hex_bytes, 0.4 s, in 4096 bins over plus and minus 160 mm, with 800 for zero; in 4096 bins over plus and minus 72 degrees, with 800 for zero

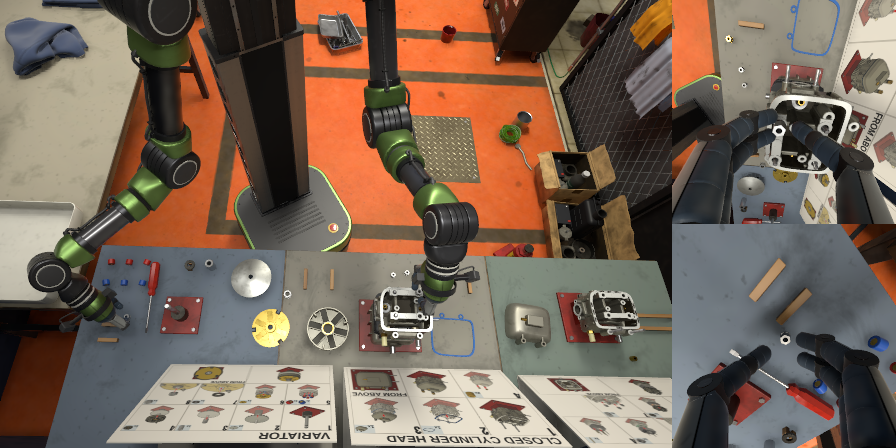R -520 1030 190, 0 100 0, -74 0 67, 25, tips 0 -22 145, 12 20 147, -12 20 147. L 225 828 204, 0 100 1, 0 1 -100, 14, tips 0 16 145, 12 -15 147, -12 -15 146. Base. Camera 1080, 4 91 41, 100 -4 0

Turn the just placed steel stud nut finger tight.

800800800800800800CAC8008008008008008008008008007F97FB801800800800ED58007CE8008008327FF8008337FC800800800
